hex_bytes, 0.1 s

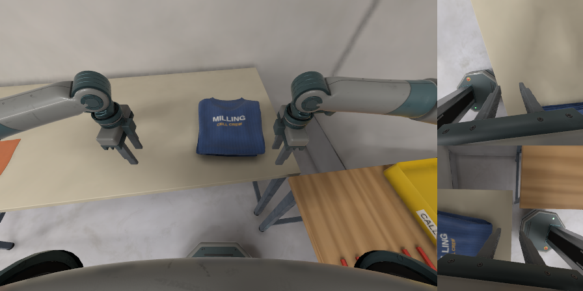R 201 524 330, 0 100 0, 0 0 -100, 51. L -283 523 331, 0 100 0, 0 0 100, 51. Base. Head 0 55. Camera 1490, 0 82 57, 100 0 0

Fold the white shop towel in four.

80080080080080080099080080080080080080099A7FA84A804800800
